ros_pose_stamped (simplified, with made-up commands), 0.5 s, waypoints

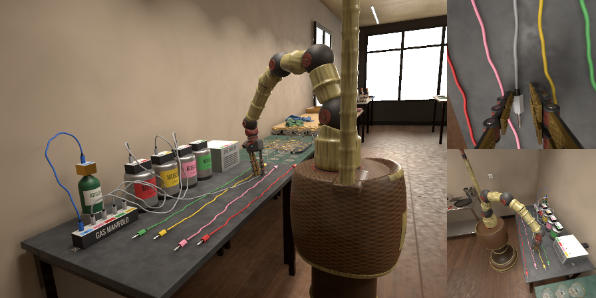R 497 -354 787, -18 4 -98, 96 -19 -19, 28. Base. Camera -141 1105 1265, 50 -84 -21, -87 -50 -6
pose: {position: {x: 0.4975, y: -0.3536, z: 0.7873}, orientation: {x: -0.768, y: -0.634, z: 0.059, w: 0.073}}
gripper: {position: 0.0281}
base: {forward: 0.0000, left: 0.0000, turn_left: 0.000}

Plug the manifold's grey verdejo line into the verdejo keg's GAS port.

pose: {position: {x: 0.5017, y: -0.3549, z: 0.7821}, orientation: {x: -0.771, y: -0.637, z: -0.001, w: 0.002}}
gripper: {position: 0.0000}
